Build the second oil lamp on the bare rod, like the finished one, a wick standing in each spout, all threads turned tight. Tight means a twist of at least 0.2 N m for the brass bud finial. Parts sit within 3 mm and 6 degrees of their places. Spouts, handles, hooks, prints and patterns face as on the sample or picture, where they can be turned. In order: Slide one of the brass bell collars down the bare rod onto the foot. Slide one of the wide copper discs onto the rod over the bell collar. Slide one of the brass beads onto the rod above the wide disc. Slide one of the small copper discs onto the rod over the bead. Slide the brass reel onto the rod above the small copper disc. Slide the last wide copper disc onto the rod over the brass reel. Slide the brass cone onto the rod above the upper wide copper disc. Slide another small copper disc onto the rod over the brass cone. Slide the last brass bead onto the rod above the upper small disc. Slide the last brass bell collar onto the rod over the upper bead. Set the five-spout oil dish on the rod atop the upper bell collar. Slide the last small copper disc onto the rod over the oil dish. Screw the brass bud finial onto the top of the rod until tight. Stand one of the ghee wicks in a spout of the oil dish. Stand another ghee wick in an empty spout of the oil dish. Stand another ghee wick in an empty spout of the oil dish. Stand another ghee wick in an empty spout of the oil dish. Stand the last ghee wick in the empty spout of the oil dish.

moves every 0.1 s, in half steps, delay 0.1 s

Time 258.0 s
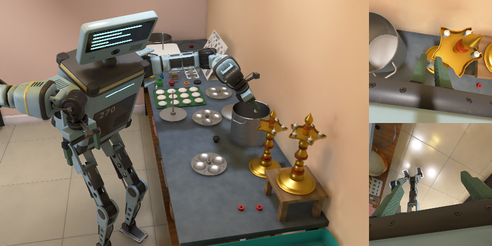C531 R413693511499600500437500422110e337635523 L590707615559581504506501400016e533672684

L514500423499516497500
L509528449500510500500
L506534476498506499500
L502538495
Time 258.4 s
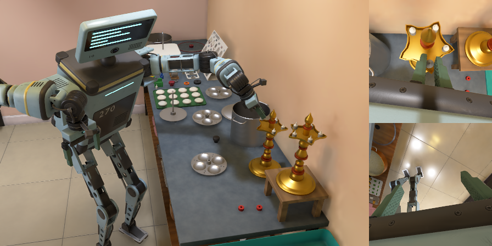C531 R413693511499600501437500422110e337634523 L592708600559581498495501400016e533673673

L501526503500500500500
L499508502
hold
hold
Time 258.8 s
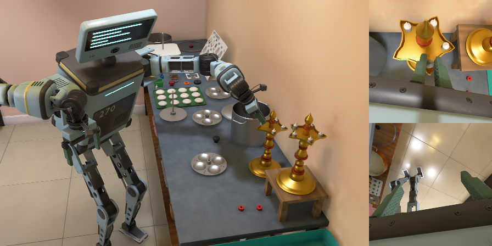C531 R413693511499600500437500422110e337634523 L593713600559581497495500400016e533674674

L500514500
L500528500
L500528500
L500520500
